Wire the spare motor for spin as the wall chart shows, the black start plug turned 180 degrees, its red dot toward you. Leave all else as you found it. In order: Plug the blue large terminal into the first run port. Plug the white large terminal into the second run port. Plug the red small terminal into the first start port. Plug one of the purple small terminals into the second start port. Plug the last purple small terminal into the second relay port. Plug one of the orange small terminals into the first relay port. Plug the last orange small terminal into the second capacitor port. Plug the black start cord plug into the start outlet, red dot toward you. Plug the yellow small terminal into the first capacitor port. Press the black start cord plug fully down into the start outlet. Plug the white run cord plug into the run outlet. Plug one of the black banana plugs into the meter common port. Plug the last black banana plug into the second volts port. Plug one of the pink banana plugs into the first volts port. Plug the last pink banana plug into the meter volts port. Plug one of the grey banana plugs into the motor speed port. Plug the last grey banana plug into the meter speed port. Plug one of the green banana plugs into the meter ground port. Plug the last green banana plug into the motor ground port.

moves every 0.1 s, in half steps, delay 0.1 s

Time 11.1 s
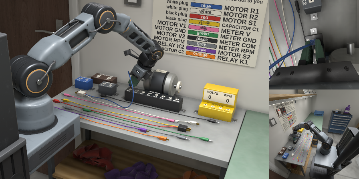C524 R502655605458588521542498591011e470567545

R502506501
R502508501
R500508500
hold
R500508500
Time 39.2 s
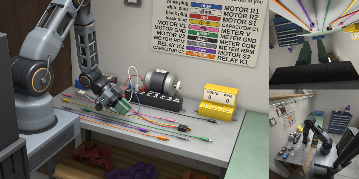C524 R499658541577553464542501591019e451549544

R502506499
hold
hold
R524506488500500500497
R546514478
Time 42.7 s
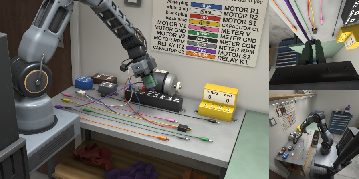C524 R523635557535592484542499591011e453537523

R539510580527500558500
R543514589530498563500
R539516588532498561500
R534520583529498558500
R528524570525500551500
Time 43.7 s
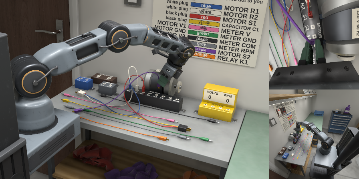C524 R532649591460589520542498591011e484581537

R461516518
R476516510
R489516503
hold
hold
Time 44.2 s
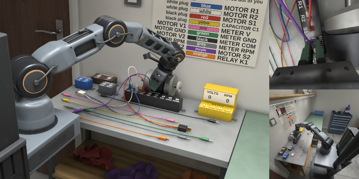C524 R524654595460589520542498591011e480577540

R500500500
hold
hold
hold
hold
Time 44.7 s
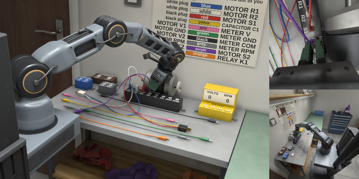C524 R524654595460589520542498591011e480577540

R500506500
R499512502
R501514502
R502510501
hold
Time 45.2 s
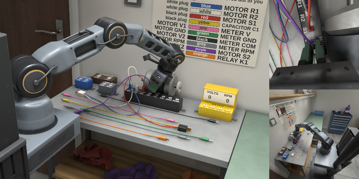C524 R524656595460589520542498591011e481578540

hold
hold
R502504501498500493500
R504504499496500486500
R507506498492500483500
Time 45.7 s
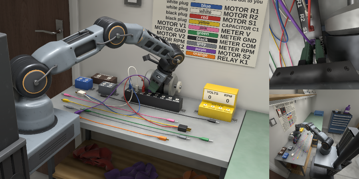C524 R524656595462590519542498591011e480578540

R511508497492502485500
R511516497495502488500
R507528498
R504534499
R502540499
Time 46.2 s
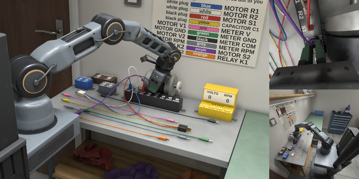C524 R525657595469594517542498591011e479575541

R502534499
R501530498
R500520500
R500510500
R500502500
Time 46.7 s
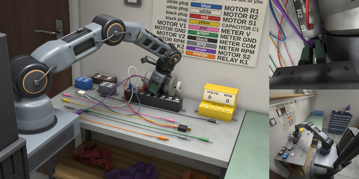C524 R525658594469594517542498591011e479576541

R500496500
hold
hold
R500496500500500500510
R500496500500500500508
hold
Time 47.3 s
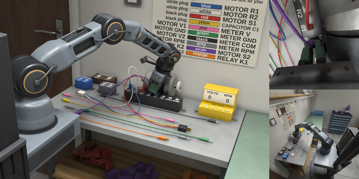C524 R525658594470594516542498591011e478575541

hold
hold
hold
R507482496
R520452489
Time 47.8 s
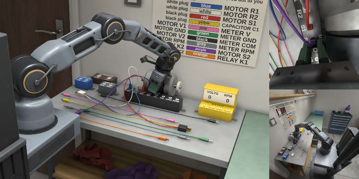C524 R525658594470594516542498591019e478575541

R529420479496500493500
R534396468491502481500
R514398460485516473500
R475422451480538469500
R440450449478554469500
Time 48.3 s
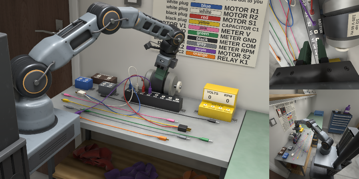C524 R531635587486599510550499587019e470556534

R423470451477564472500
R417484455475566478500
R416490459473566484500
R412492458472568488500
R408492457469572491500
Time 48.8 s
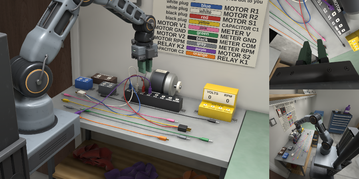C524 R512628575507599491586499551019e454540529

R406492458466574494500
R405492460465574498500
R405492462464572502500
R407492463464572508500
R416492467470566510500
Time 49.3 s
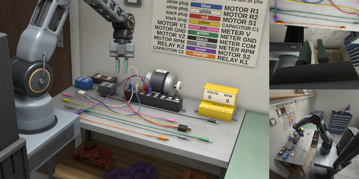C524 R488625564495591460599499487019e445536528

R434492477476552510500
R456494485485536510500
R481498494
hold
hold
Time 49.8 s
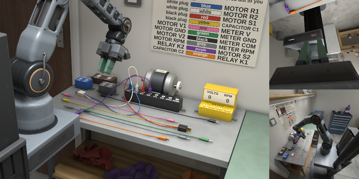C524 R474624559471582451586500449019e444536528

hold
B498500500
B490500498
R498500499 B478500494
B466501487
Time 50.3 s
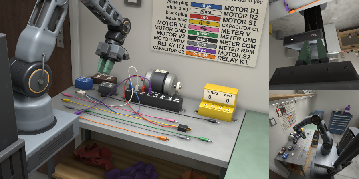C524 R472624557471582450586500450019e444536527

B455501480
B447502478
B440502478
R501500498 B436502477
B434502479
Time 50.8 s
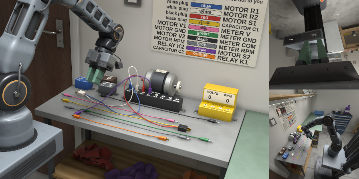C524 R464624529468582452583500445019e435536503

B435503479
B438503481
R499500502 B444502485
B451502489
B461502490
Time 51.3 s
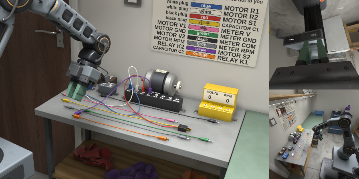C524 R452624496465582455579500439019e421536471

B472502493
B485501499
B496501504
B503501512
B506501522
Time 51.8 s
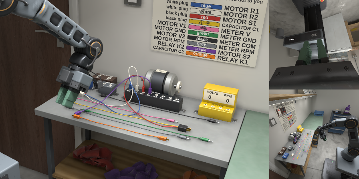C524 R448624488465582455579500439019e415536461

B509502534
B512502544
R499500502 B515502553
B517502560
B518502567
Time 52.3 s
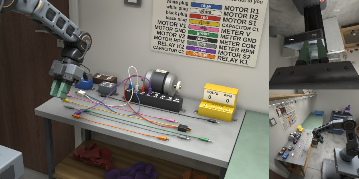C524 R438624505473582449589500454019e410536473

B519502572
B520503574
B521503576
R498500501 B520503574
B519502569
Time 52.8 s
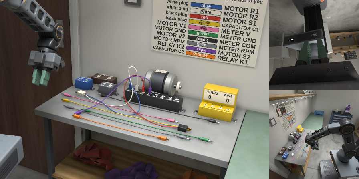C524 R418624526487582444598500479019e401536486

B518502566
B516502560
B513502552
R502500499 B511502542
B508502532
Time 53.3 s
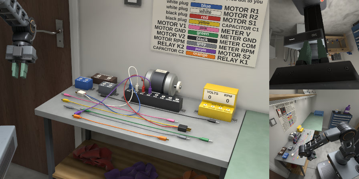C524 R396624540501582443600500501019e388536498

B505502521
B502502509
R502500499 B504502497
B512501481
B523501462
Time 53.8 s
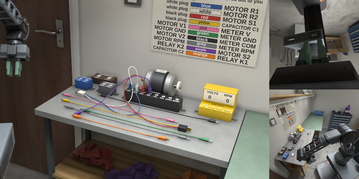C524 R392624543503582443600500506019e385536502

R501500502 B532500441
B539498424
R504500501500502500500 B544497414
B546496413
B546496416
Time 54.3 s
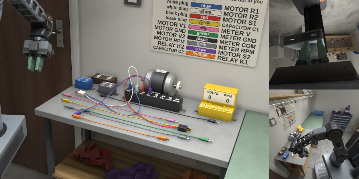C524 R409624559492582443599500486019e393536518

B543496421
B538496431
B531497444
B522498461
B512498479
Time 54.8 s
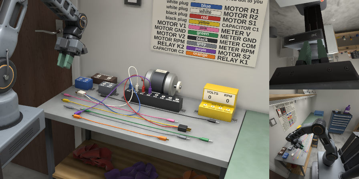C524 R433624571479582447593500463019e409536535

R496498499
R496498499500498500500
hold
hold
hold
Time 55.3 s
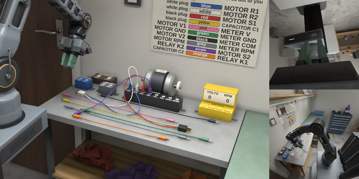C524 R436624571478582447592500461019e411536537

hold
hold
hold
B501500498
B509500487
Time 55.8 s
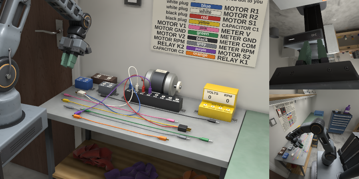C524 R435624571478582447592500462019e411536537

B521499470
R503502503 B529499458
B528499462
B519500476
hold
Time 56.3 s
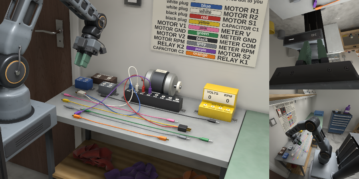C524 R449624576472582450587500451019e420536544

R498498499
hold
hold
hold
hold
